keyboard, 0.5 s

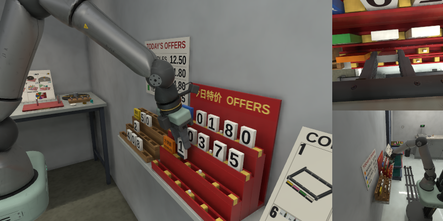R 49 266 559, 29 94 18, 53 0 -85, 35. Base. Camera 408, 0 28 96, 100 0 0

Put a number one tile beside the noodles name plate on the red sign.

> f17 x9
